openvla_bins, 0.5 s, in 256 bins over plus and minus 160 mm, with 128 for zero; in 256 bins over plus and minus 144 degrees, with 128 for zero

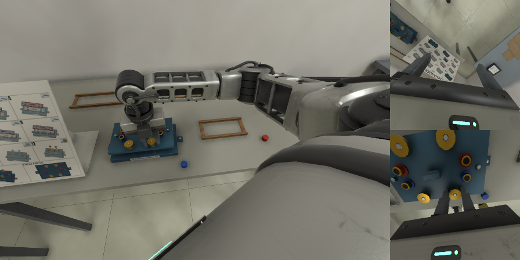R -140 36 519, 0 62 79, 97 -18 14, 28. L -516 -21 -14, 0 61 79, -81 47 -36, 110. Base. Head -36 52. Camera 1329, 0 -61 -79

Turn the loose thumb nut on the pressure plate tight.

128 128 129 128 135 137 1 128 128 128 128 128 128 255 128 128 128 128 128
